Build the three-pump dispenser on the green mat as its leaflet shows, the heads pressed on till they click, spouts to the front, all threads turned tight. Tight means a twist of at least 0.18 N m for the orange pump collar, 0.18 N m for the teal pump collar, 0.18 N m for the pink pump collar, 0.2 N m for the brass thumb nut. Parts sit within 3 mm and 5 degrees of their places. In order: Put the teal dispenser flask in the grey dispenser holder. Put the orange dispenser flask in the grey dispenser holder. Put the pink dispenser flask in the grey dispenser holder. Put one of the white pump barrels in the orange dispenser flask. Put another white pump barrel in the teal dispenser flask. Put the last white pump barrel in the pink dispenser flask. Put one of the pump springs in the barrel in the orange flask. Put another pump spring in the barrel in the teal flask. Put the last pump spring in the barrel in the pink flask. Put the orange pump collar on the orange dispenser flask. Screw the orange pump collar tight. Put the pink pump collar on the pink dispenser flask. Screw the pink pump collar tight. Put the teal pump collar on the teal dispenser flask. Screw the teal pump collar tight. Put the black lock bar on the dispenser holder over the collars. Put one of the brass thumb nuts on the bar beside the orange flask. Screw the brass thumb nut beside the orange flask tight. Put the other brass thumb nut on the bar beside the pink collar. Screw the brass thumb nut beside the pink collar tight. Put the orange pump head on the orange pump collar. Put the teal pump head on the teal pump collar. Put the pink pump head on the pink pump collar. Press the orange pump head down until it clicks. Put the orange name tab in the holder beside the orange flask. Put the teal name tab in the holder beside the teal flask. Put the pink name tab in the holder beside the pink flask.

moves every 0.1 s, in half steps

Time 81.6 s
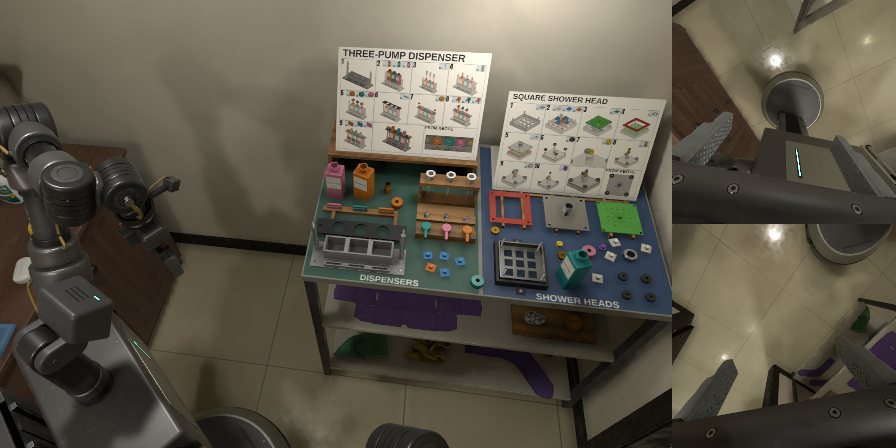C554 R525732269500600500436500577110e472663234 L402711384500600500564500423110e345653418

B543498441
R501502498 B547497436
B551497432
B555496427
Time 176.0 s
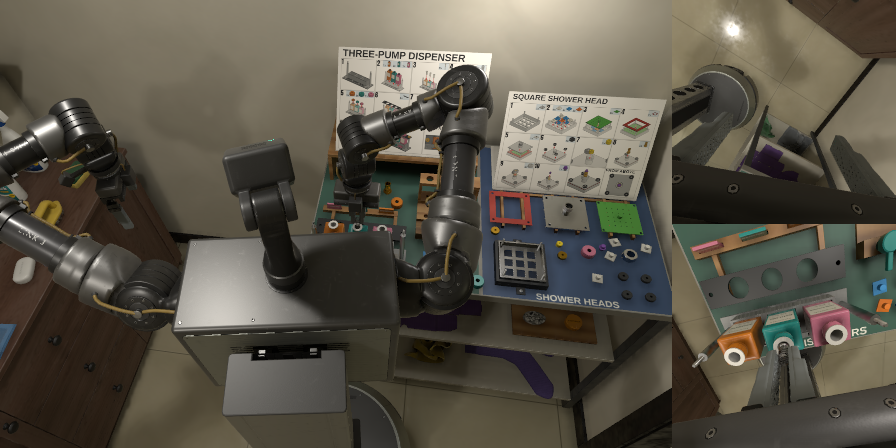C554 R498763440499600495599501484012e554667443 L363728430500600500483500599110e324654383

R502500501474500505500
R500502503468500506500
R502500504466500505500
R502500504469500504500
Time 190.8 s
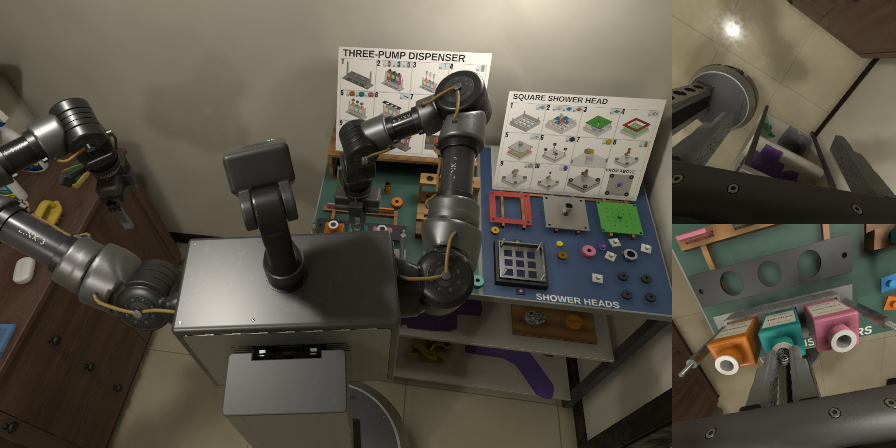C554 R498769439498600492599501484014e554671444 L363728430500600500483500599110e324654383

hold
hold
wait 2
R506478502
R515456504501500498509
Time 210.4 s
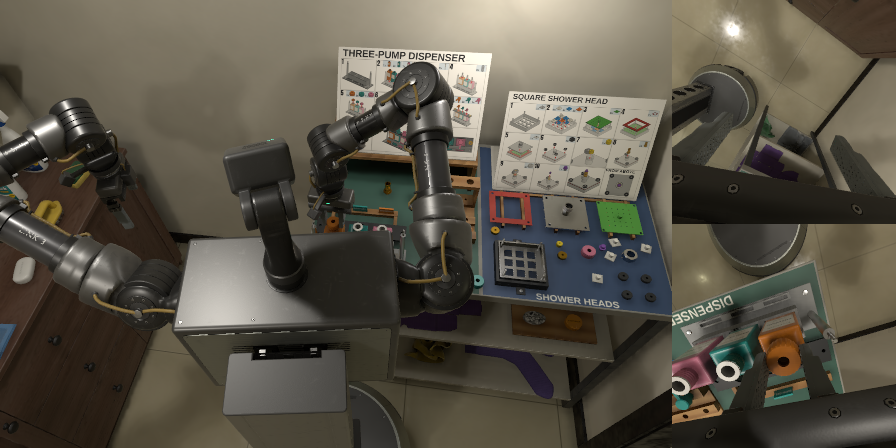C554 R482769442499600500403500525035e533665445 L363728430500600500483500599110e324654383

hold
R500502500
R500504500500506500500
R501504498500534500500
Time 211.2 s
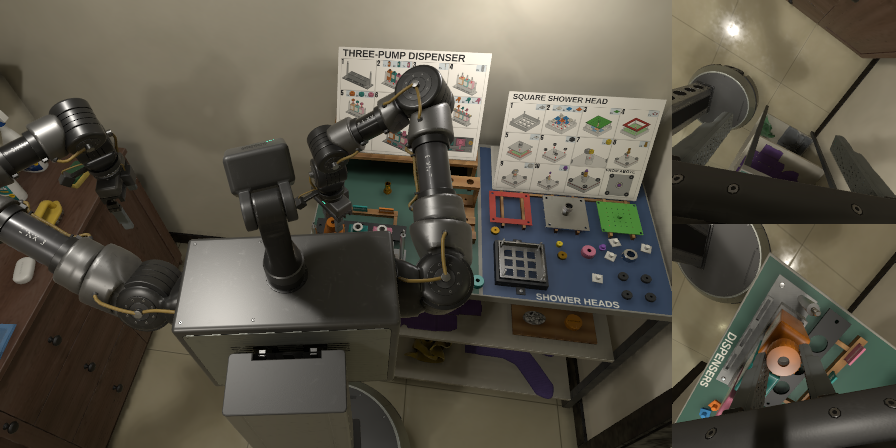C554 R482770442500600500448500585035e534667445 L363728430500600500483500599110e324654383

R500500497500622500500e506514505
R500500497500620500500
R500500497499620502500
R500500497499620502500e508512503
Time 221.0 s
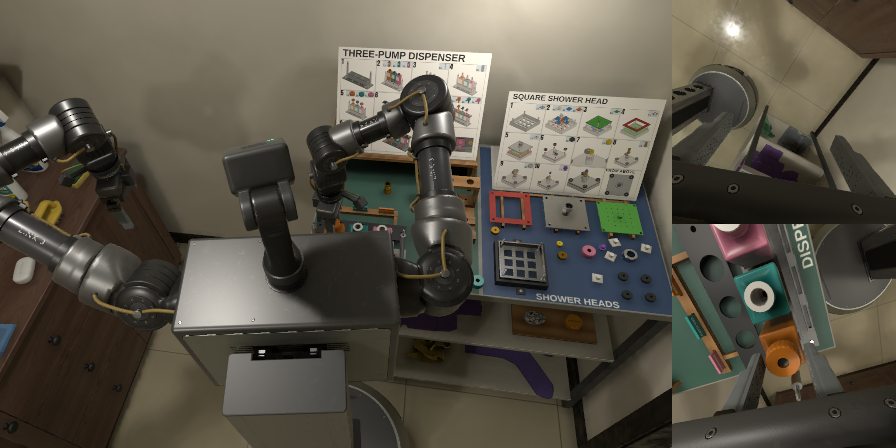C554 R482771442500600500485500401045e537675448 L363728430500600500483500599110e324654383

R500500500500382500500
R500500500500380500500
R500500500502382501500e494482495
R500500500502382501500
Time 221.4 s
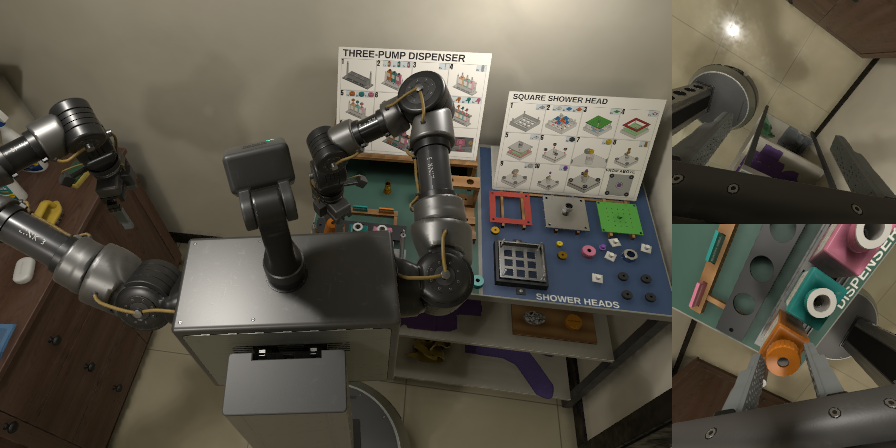C554 R482771442499600500567500426045e536672447 L363728430500600500483500599110e324654383

R500498500500382500500
R500498500500382500500
R502500501502380501500e492482494
R501500498502380501500
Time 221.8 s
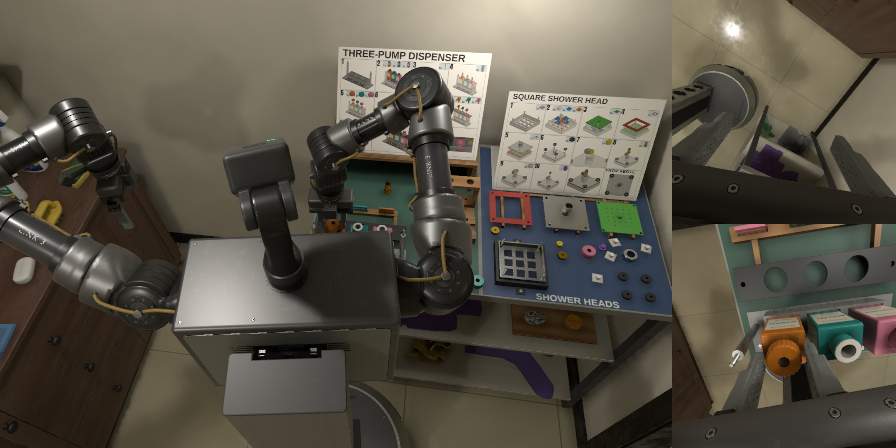C554 R482771442499600500600501505045e534669446 L363728430500600500483500599110e324654383

R501500498500384500500
R500500500500382500500
R500500500500382500500e489482494
R500500500502382501500
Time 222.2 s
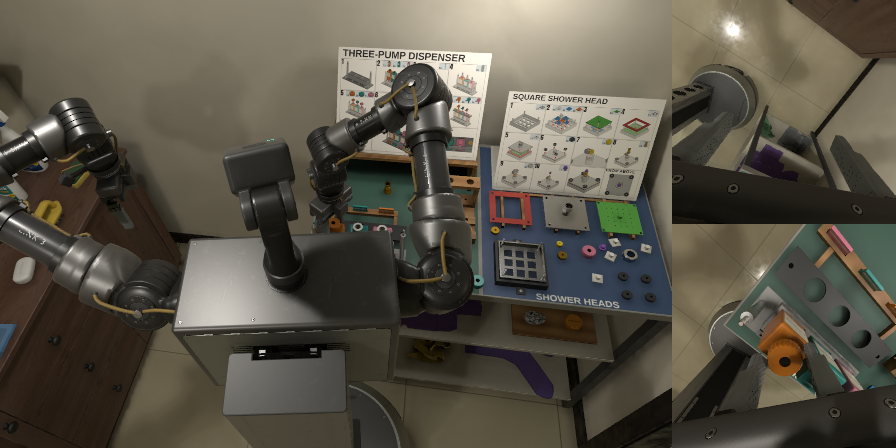C554 R482771442500600500560501580045e533666445 L363728430500600500483500599110e324654383

R500498500502382501500
R500498500500382500500e492484494
R500500500500382500500
R500500500502382501500
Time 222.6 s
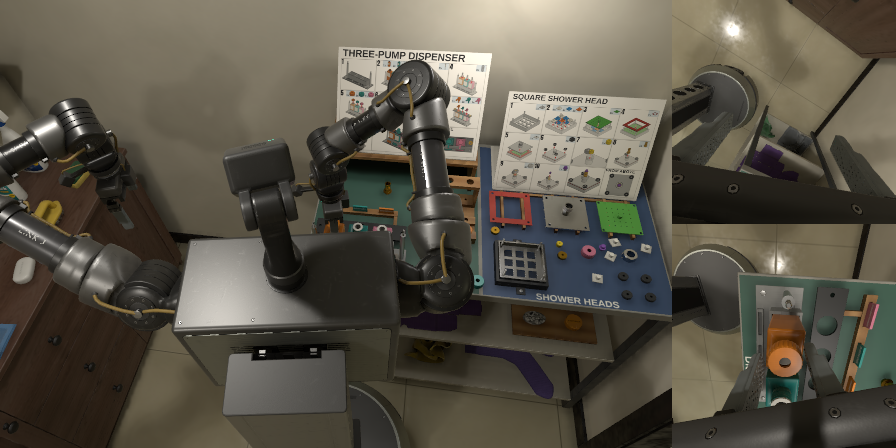C554 R482771442499600500476500597045e531663444 L363728430500600500483500599110e324654383

R500500500502382501500e490482493
R502500501500382500500
R500500500500402500500
R501500498500434500500
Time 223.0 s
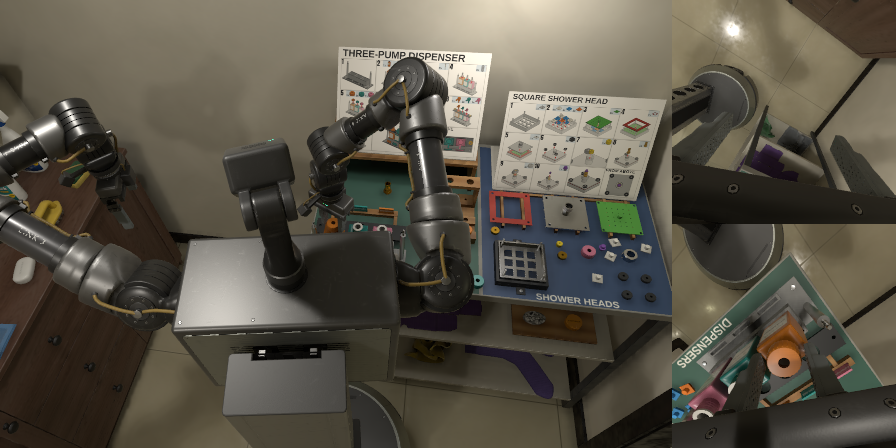C554 R482771442499600500415499553045e529660442 L363728430500600500483500599110e324654383

R501500498500466500486
hold
R500500500500498500500
hold
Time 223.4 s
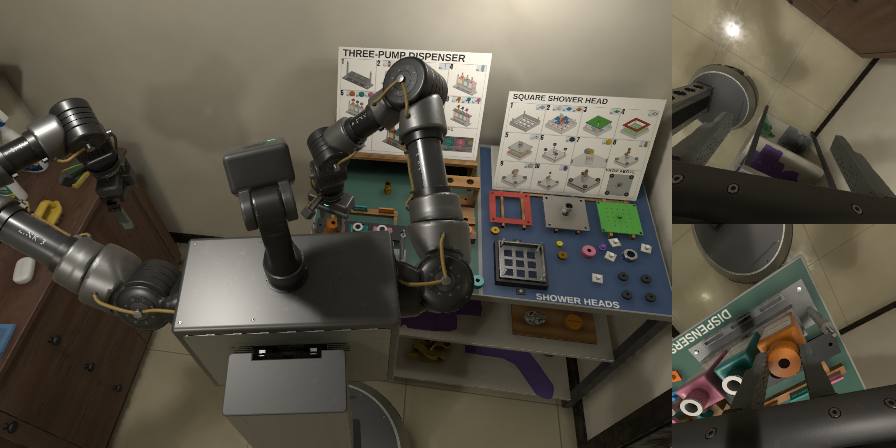C554 R482771442499600500411499545035e529659442 L363728430500600500483500599110e324654383

R500500500500516500500
R500500500500544500500
R500500500500576500500e503506502
R500500500500600500500
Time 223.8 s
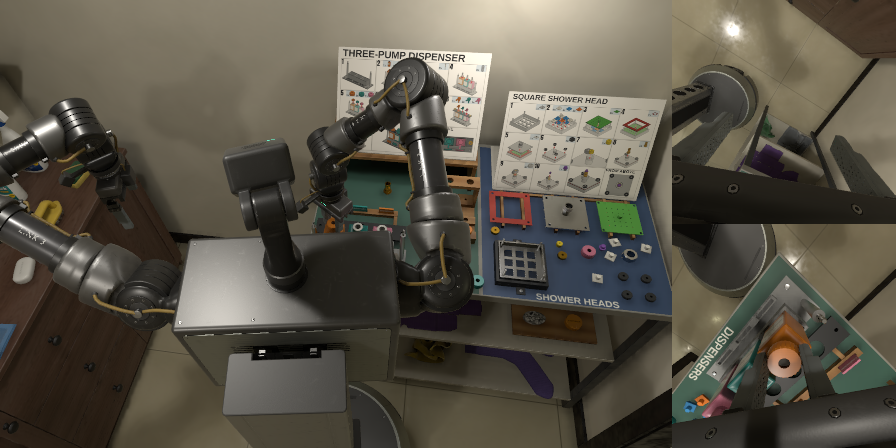C554 R482771442499600500436500577035e529660443 L363728430500600500483500599110e324654383

R501500498500614500500
R501500498500618500500
R501500498498618499500e508512506
R501500498497618500500
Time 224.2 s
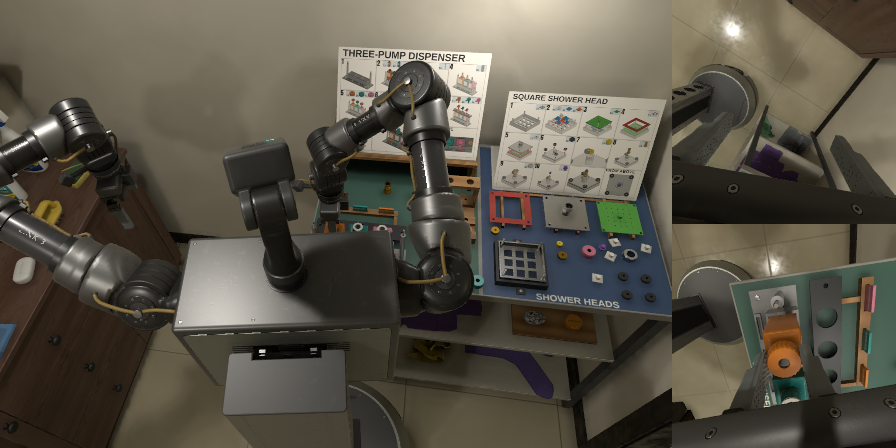C554 R482771442500600500517500599035e531663444 L363728430500600500483500599110e324654383

R500500500499618502500
R500500500500620500500e506514505
R501500498498618499500
R500500497497618500500
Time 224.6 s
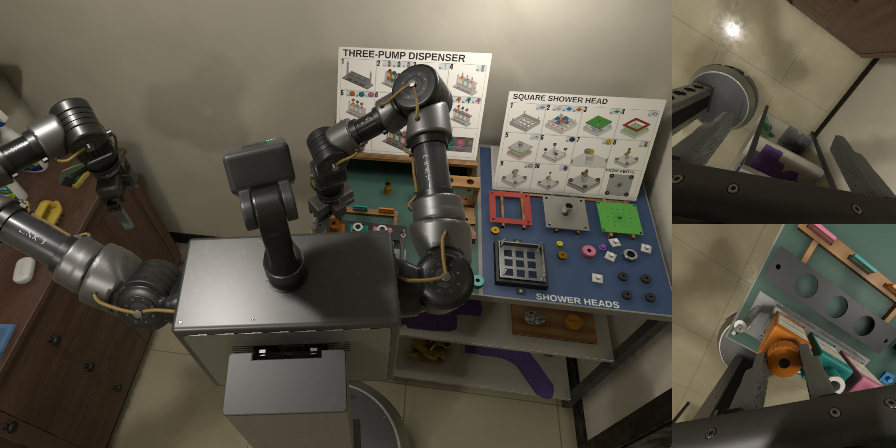C554 R482771442500600500587500549035e533667445 L363728430500600500483500599110e324654383

R500500497499620502500e508514503
R500500500499618502500
R500500500497618500500
R498500499498618499500e504514505
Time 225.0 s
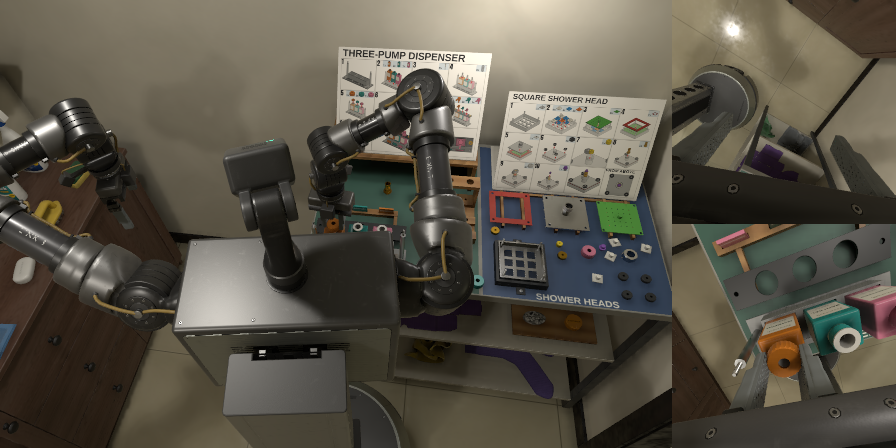C554 R482771442500600500593500464035e535670446 L363728430500600500483500599110e324654383

R498500499500618500500
R498500499500618500500
R501500498499620502500e506514502
R501500498499618502500
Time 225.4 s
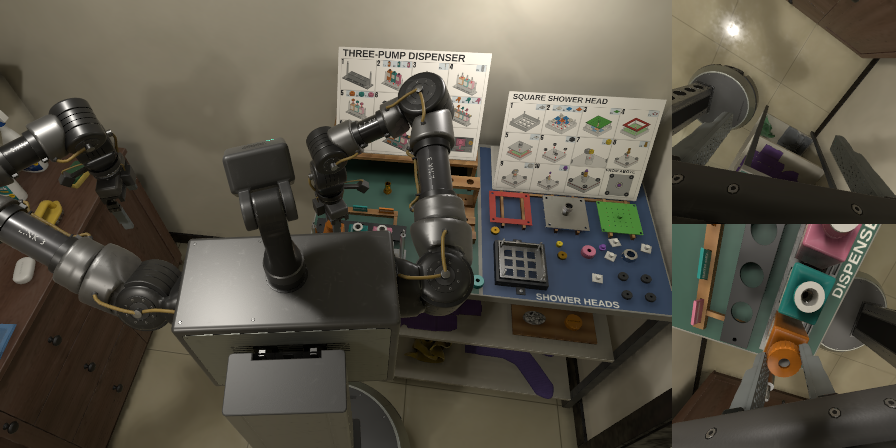C554 R482771442500600500531500405035e536673447 L363728430500600500483500599110e324654383

R500500500499618502500
R500500500500618500500
R500500500498618499500e505512504
R500500500499618502500
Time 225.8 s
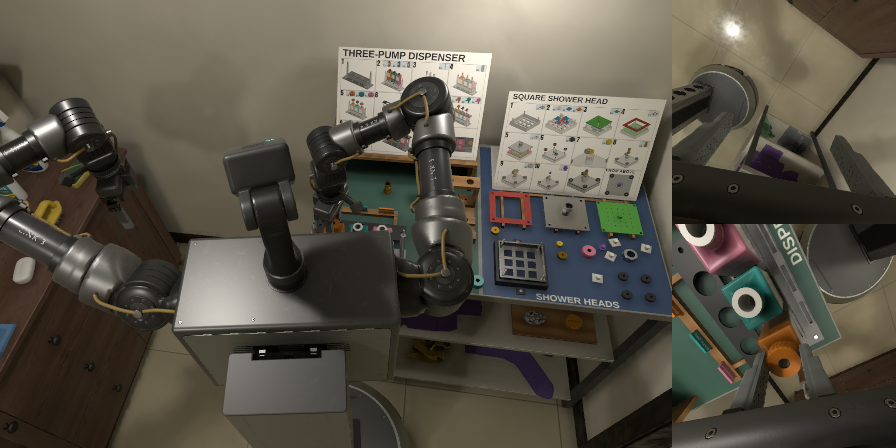C554 R482771442500600500447500415035e537677448 L363728430500600500483500599110e324654383

R501500498499600502500
R500500497500566500500
R498500499498532499500e497498500
R498500499497512500500
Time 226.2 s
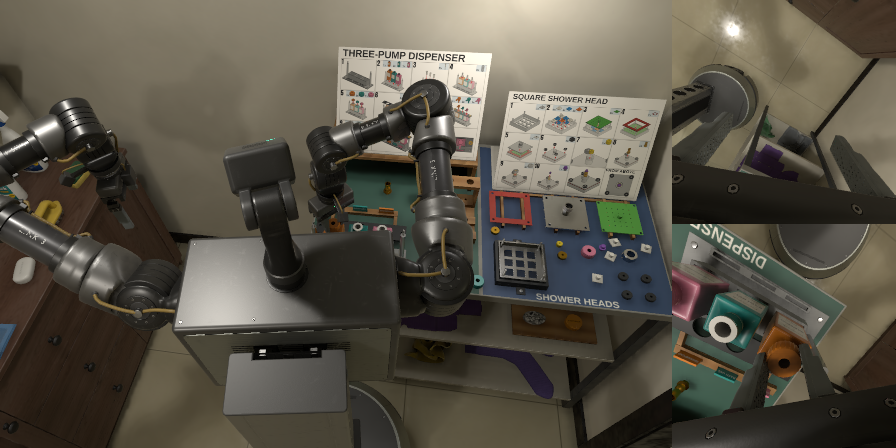C554 R482771442500600500417500445035e537678448 L363728430500600500483500599110e324654383

hold
R501500498500500500500
hold
hold
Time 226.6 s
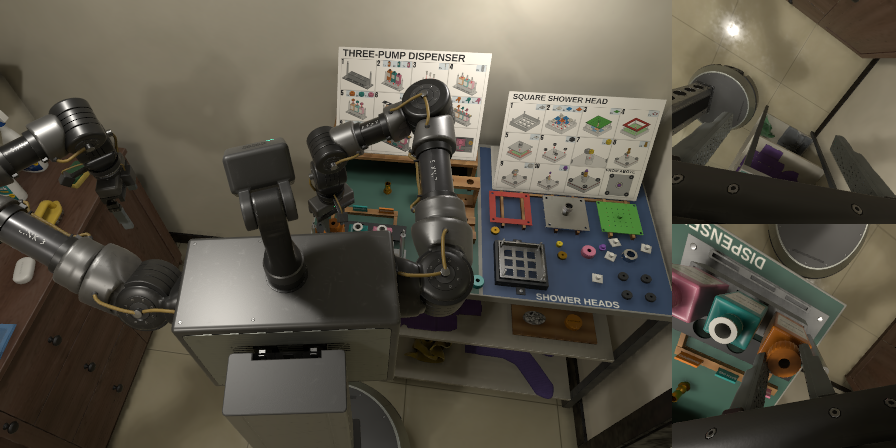C554 R482771442500600500417500445035e538678448 L363728430500600500483500599110e324654383

R500500500500500500510
hold
hold
hold
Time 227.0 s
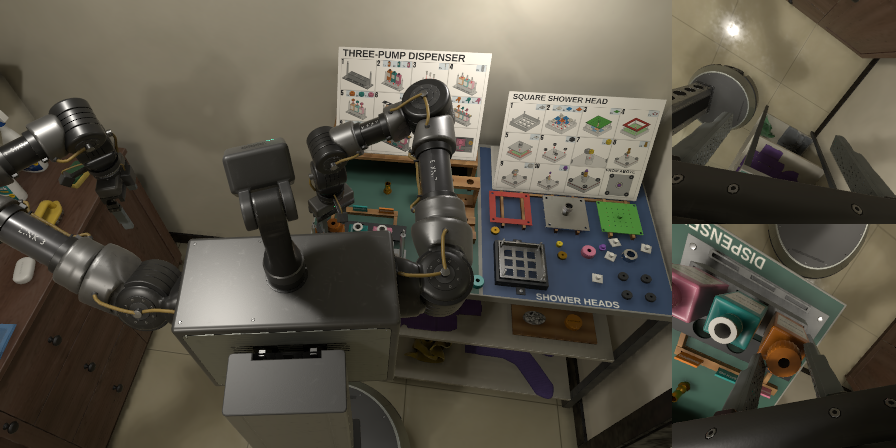C554 R482771442500600500416500445045e538678448 L363728430500600500483500599110e324654383

R500500500500482500500
R500500500500442500500
R500498500500408500500
R501498498500390500500e495482496
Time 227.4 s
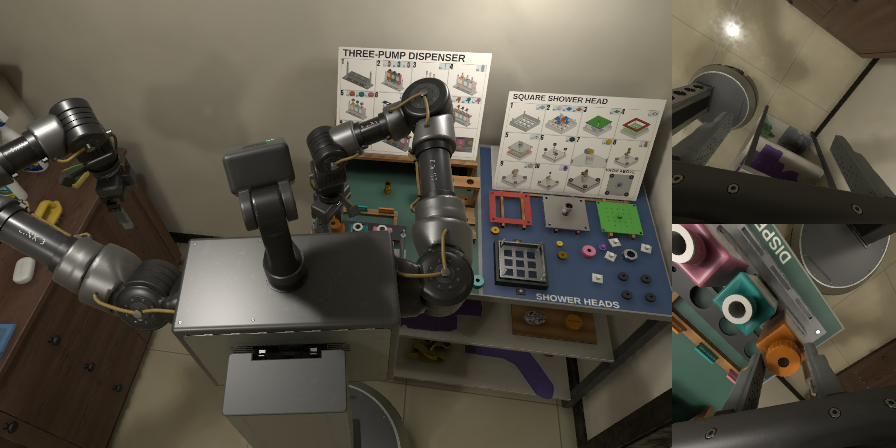C554 R482771442499600500452500412045e537678448 L363728430500600500483500599110e324654383

R501500498500382500500
R500500500500380500500
R500500500500380500500e495482496
R500500500502380501500
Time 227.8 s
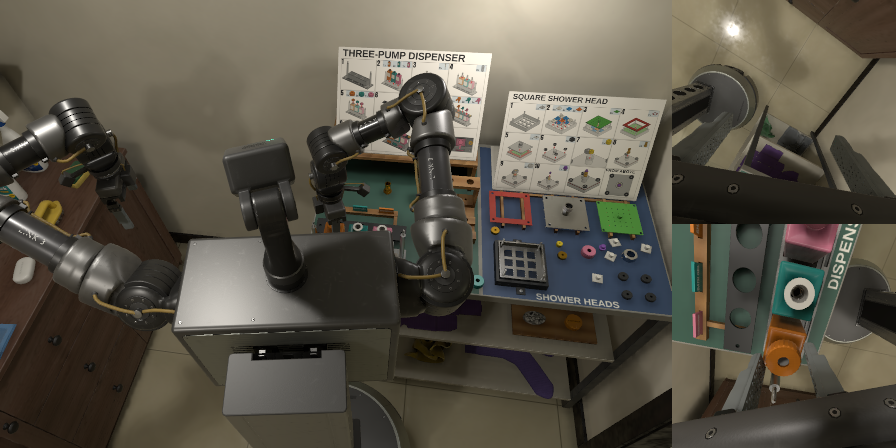C554 R482771442499600500538500408045e536674447 L363728430500600500483500599110e324654383

R501500498502380501500
R501500498500380500500
R500500500500382500500e491482496
R499500502502382501500
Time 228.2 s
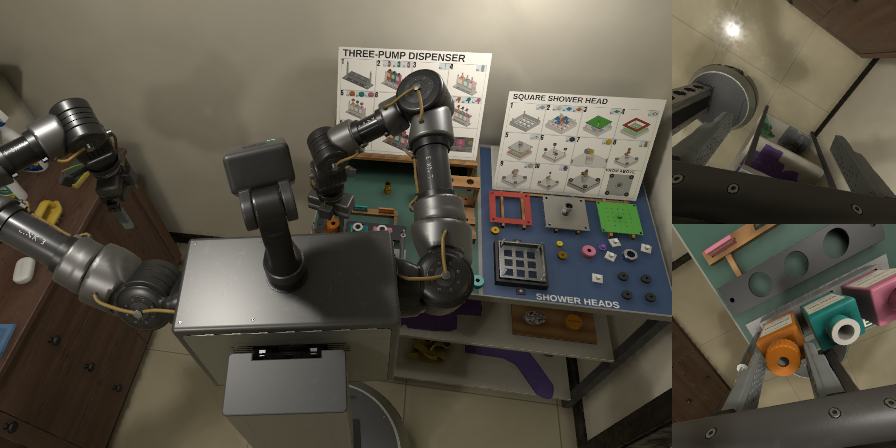C554 R482771442499600500596500472045e535671446 L363728430500600500483500599110e324654383

R500498500502380501500
R501500498501380498500e491482496
R500500500500380500500
R500498500502380501500
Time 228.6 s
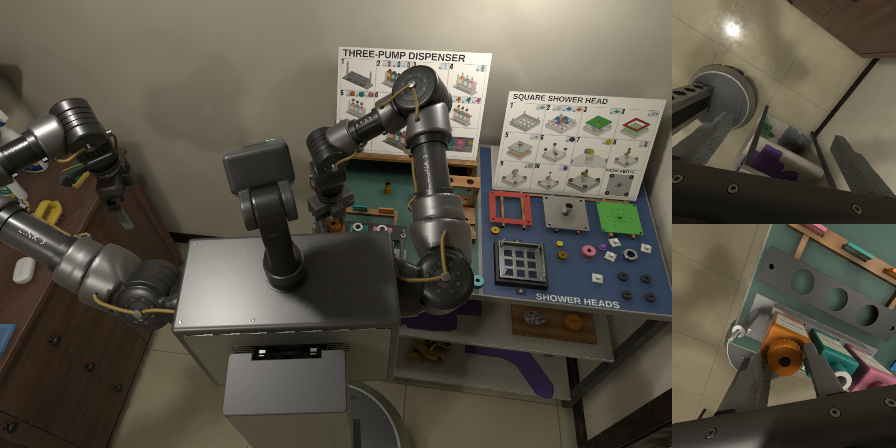C554 R482771442500600500582501558045e533668446 L363728430500600500483500599110e324654383

R502498501502380501500e490482493
R501500498500380500500
R500500500500380500500
R500500500500380500500
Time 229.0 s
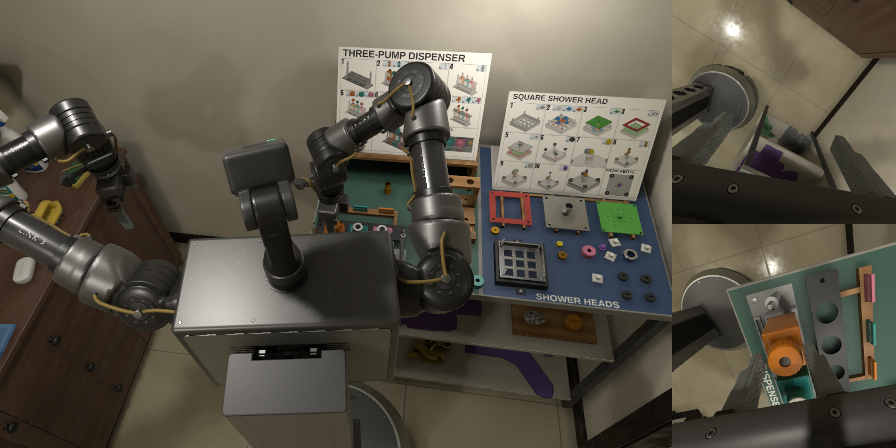C554 R482771442500600500506500600045e531664444 L363728430500600500483500599110e324654383

R500500500500386500500e492482494
R500500500502400501500
R500500500502428501486
R500500500500466500500
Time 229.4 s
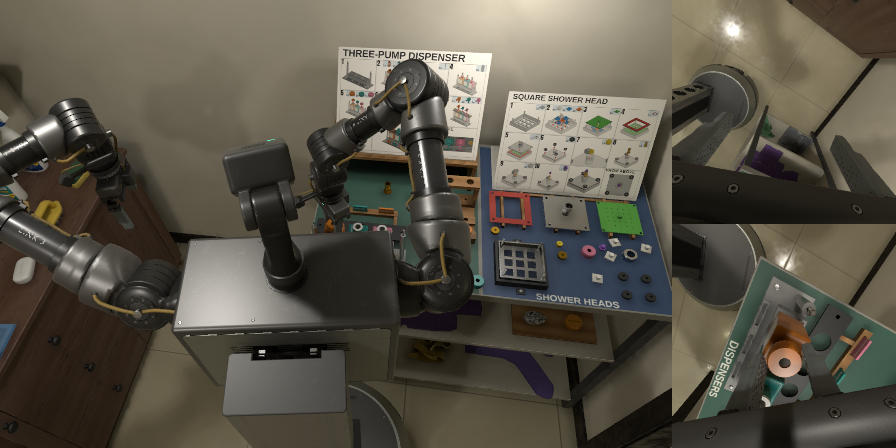C554 R482771442499600500446499584035e530662443 L363728430500600500483500599110e324654383

hold
hold
R501500498500514500500
R501500498500540500495
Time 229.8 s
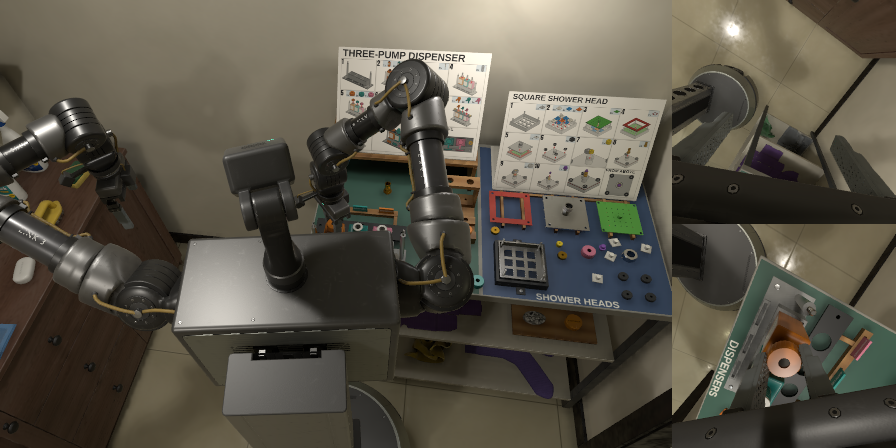C554 R482771442499600500452500588034e530662443 L363728430500600500483500599110e324654383

R500500500500570500500e503506502
R500500500500596500500
R501500498499610502500
R501500498497614500500e511514506
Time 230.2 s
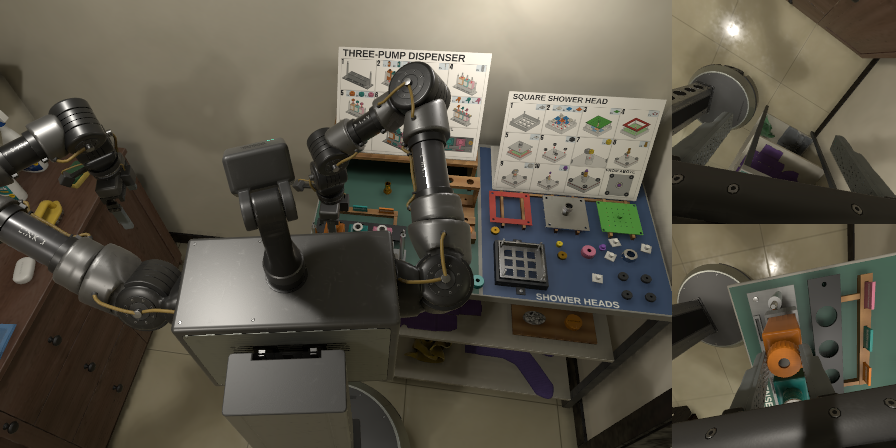C554 R482771442499600501521500598034e531664444 L363728430500600500483500599110e324654383

R501500498497618500500
R500500497498618499500
R500500497498616499500e506514505
R501500498497616500500
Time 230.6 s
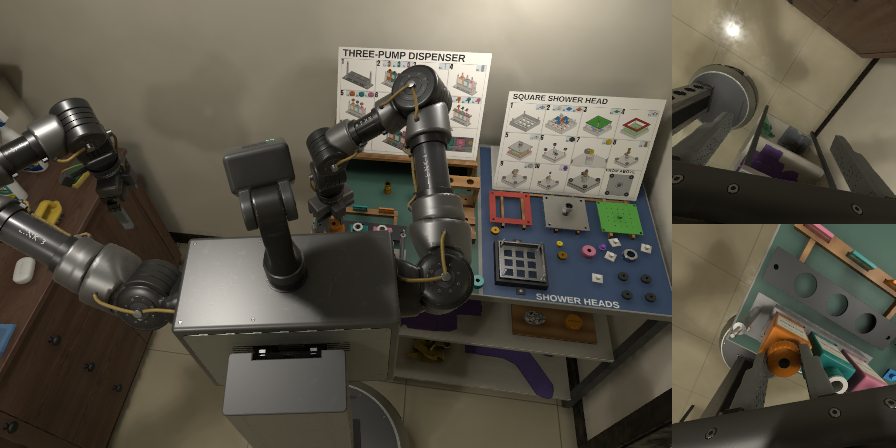C554 R482771442500600500588500547034e533667445 L363728430500600500483500599110e324654383

R501500498499616502500
R500500497499616502500e505514504
R498500499497618500500
R498500499497618500500
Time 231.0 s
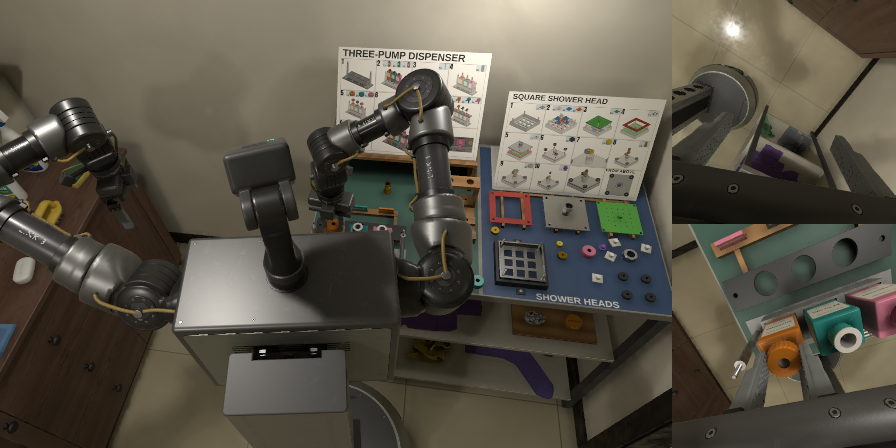C554 R482771442499600500596501473034e535670446 L363728430500600500483500599110e324654383

R498500499497616500500
R500500497499616502500e506512502
R501500498500600500500
R500500500500566500500
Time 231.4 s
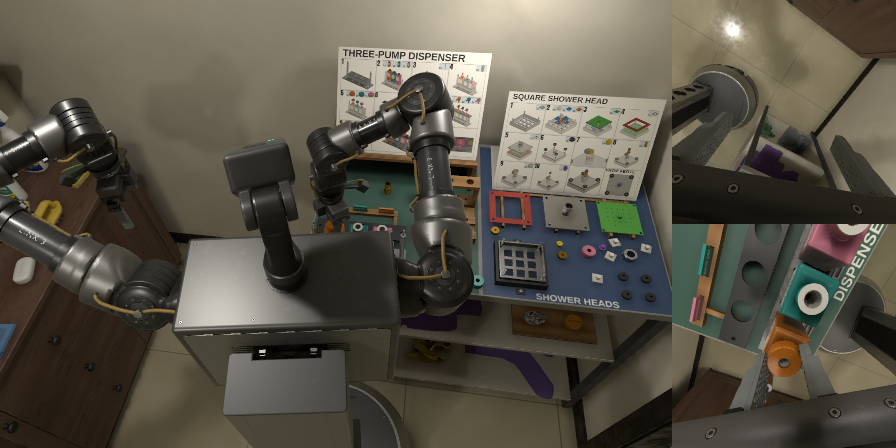C554 R482772442500600500540500408034e536673447 L363728430500600500483500599110e324654383

R498500499499542502500
R498500499499540502500
R500500500499542502500
R500498500499544502500
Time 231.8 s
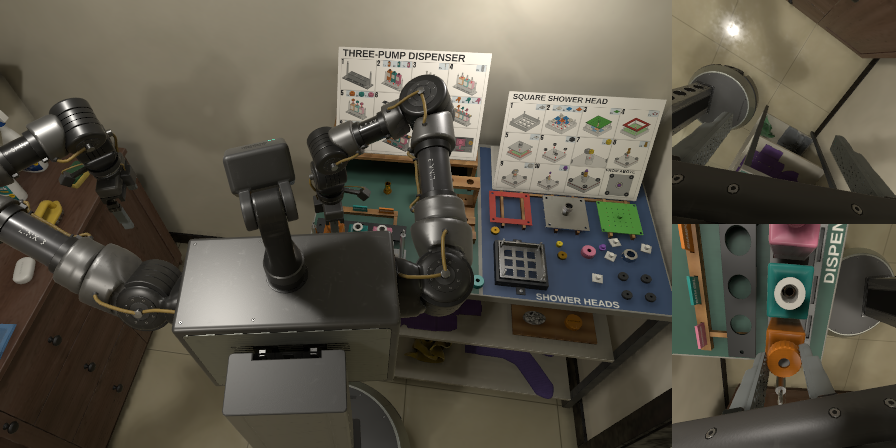C554 R482772442500600500515500401034e536675447 L363728430500600500483500599110e324654383

R498498499500536500500
R498500499500520500500
hold
hold
hold
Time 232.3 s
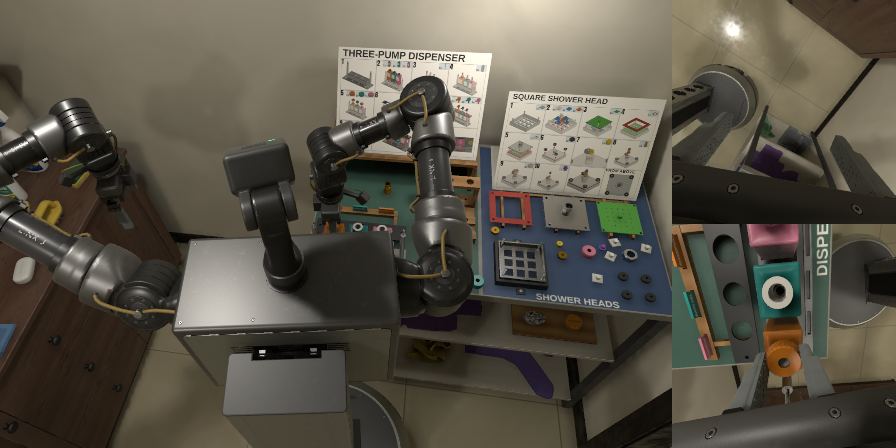C554 R482772442500600500499500400034e537676448 L363728430500600500483500599110e324654383

R501500498500502500512
hold
hold
hold
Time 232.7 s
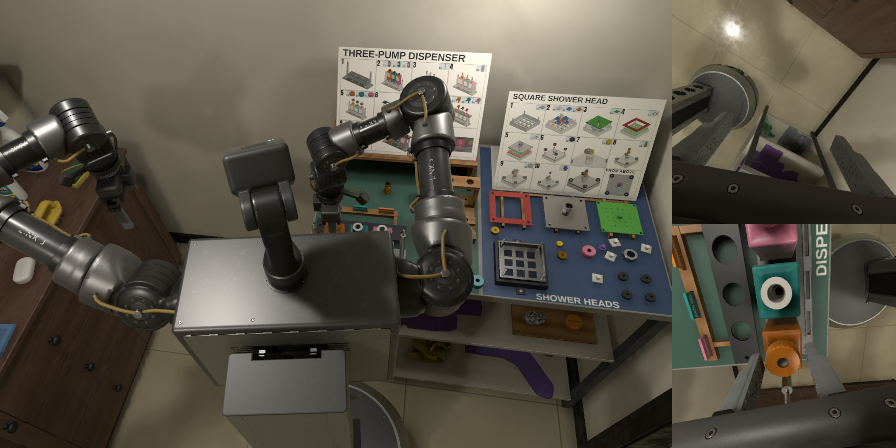C554 R482772442500600500498500400046e537676448 L363728430500600500483500599110e324654383

hold
hold
R506476499
R516452499500498500500e518458489
R537436498500496500500e543444482
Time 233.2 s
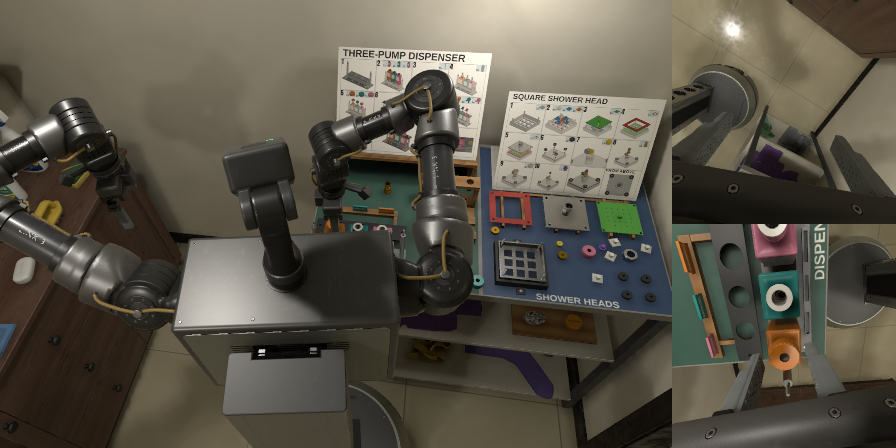C554 R484765442500600500499500400046e539672447 L362728430500600500483500599110e324654383

R562432497500494500510e571444476
R587442498500494500500e594454471
R602458497500494500500e605468467
R611474496499494502500e612484461
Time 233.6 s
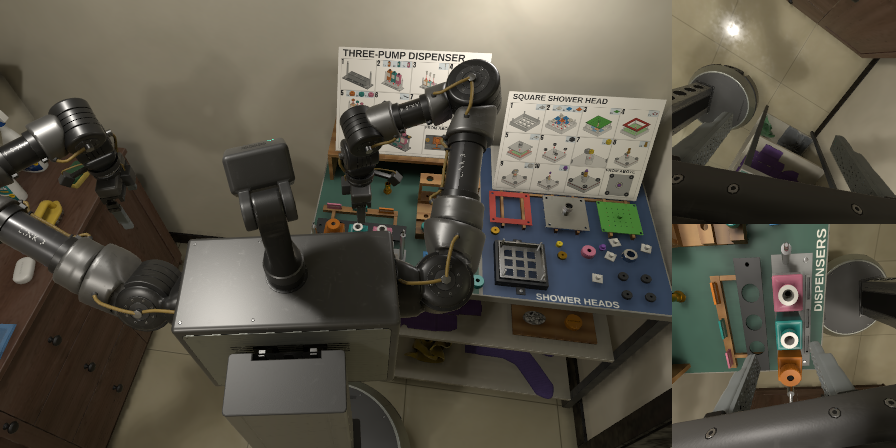C554 R503754441499600501504501400056e557662440 L363728430500600500483500599110e324654383

R614484495498494499500e612494457
R612494494498494499500e609504452
R612498494500492500500e606510445
R614504495500492500500e600502437
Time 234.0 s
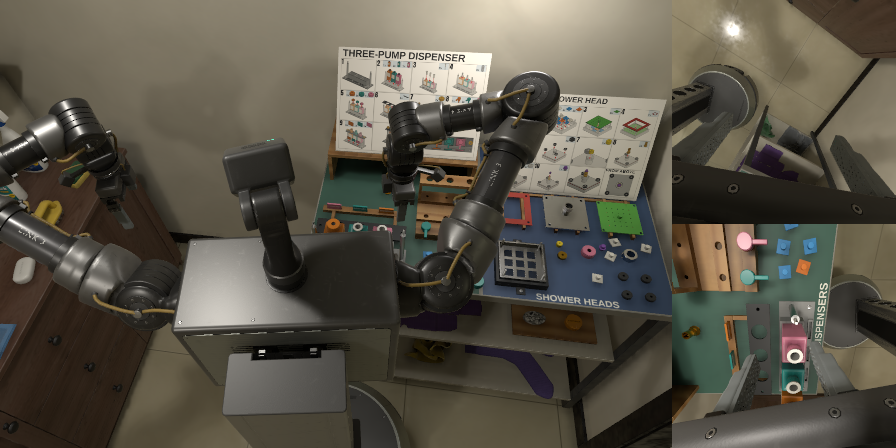C554 R528753440499600500509500400056e582662430 L363728430500600500483500599110e324654383

R615508497501494498500e589498432
R614510495500494497500e587512430
R611512496498494499500e583526430
R611516496500494500500e578534426
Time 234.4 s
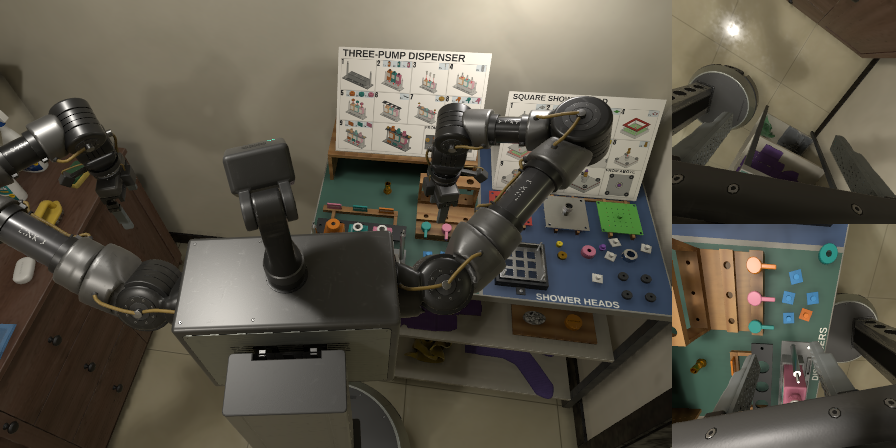C554 R552755439499600499514500401056e601665414 L363728430500600500483500599110e324654383

R611518496501494498500e571536426
R612520497501494498500e562538427
R611520496501494498500
R610522497501494498500
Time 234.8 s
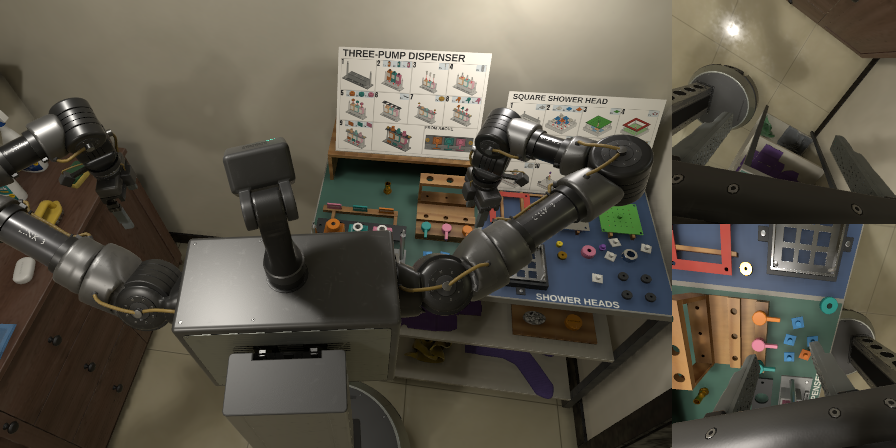C554 R576759438499600500518500402056e616674397 L363728430500600500483500599110e324654383

R611524496500492497500
R610526497500492497500
R610526497501494498500
R612528497501494498500
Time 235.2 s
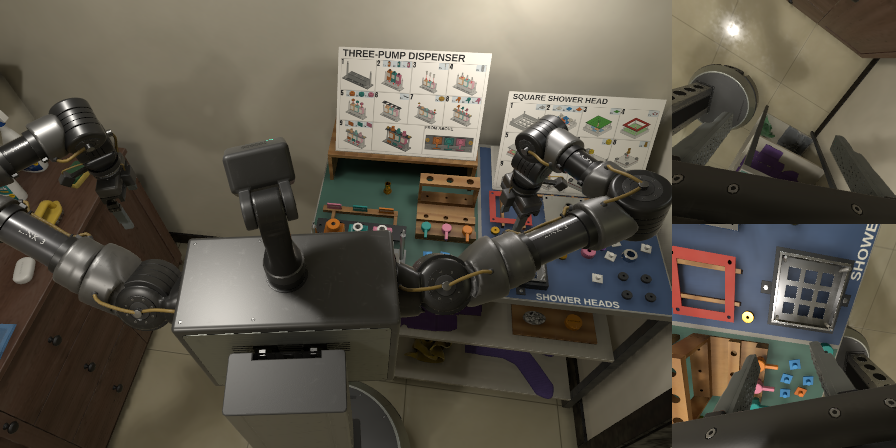C554 R597764437499600500523500403056e623683384 L363728430500600500483500599110e324654383

R610530497501494498500
R610532497500494497500
R608532499500494497500
R608532499501494498500
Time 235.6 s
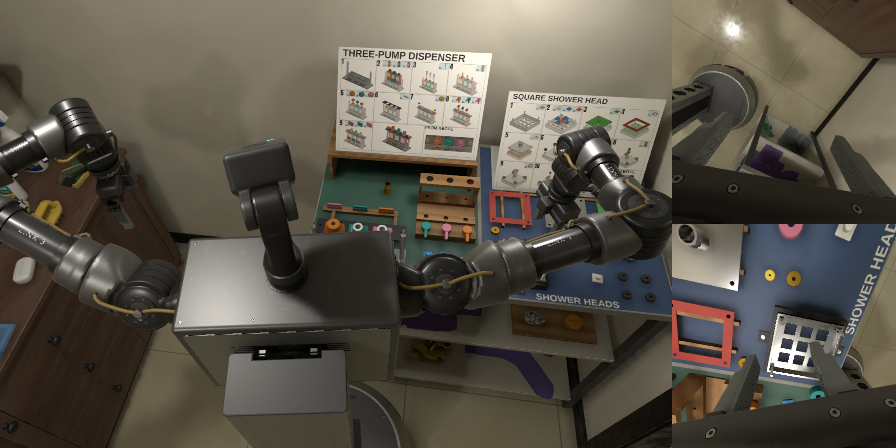C554 R624772436499600499528500404056e626689378 L363728430500600500483500599110e324654383

R607534501501494498500
R607538501501494498500
R606540499501492498500
R603542500e489520542
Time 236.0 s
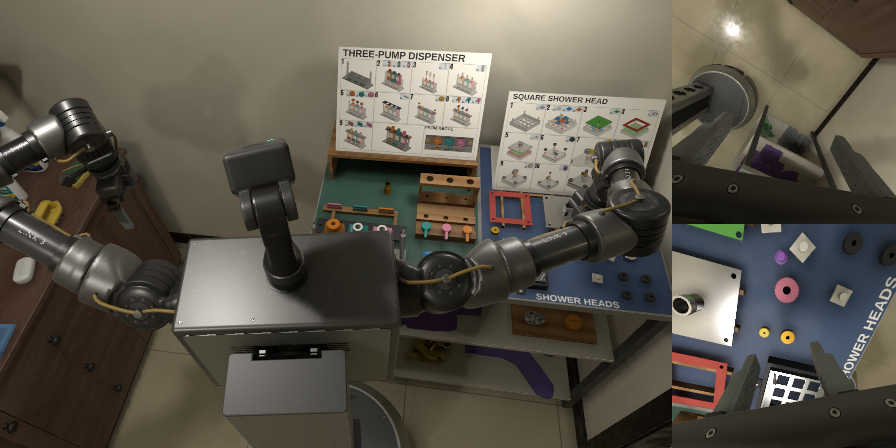C554 R646781434498600499533500406056e625691381 L363728430500600500483500599110e324654383

R593544502501494498500e485530554
R569550502e480534550
R539552504502496497500e485534536
R516550505e489536524 Le501500498
